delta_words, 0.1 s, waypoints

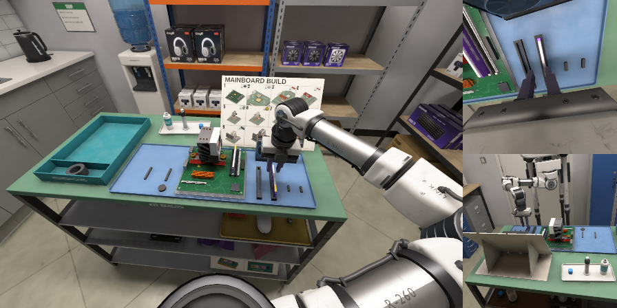R 145 457 422, -3 100 7, 100 4 -9, 22. Base. Head -11 43. Camera 540, 0 68 73, 100 0 0

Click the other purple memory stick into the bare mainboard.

R right 8 down 14 near 7 tipnear 4 tipleft 1 B500500500 E504499
